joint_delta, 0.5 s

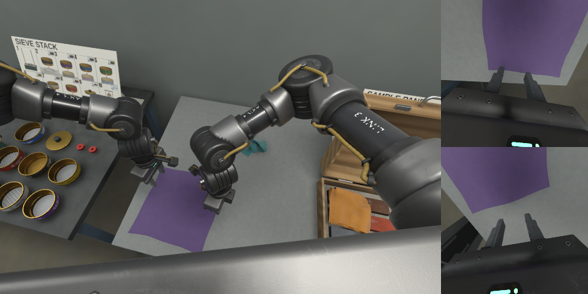R joints 77 -2 -114 111 -72 -20 141, 329 -21 124, 0 0 -100, 88 -47 0, 43. L joints 85 22 -123 107 -58 -14 54, 438 181 123, 0 0 -100, -88 48 0, 43. Torso joints 935. Base. Head -6 57. Camera 120 -5 777, 54 -5 -84, -10 -100 0

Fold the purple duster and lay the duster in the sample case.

R500502500502501499499500 L499497501498499501502500 B500500570 E500500
